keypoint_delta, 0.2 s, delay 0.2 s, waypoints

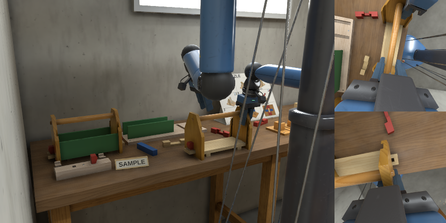R 339 339 1170, -7 99 13, 89 0 45, 18. L 159 257 1107, 31 94 16, 45 1 -89, 31. Base. Camera 457, 0 24 97, 100 0 0

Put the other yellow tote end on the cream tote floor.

R499500500518500510485500494 L421510462498499496498501496 B501500500
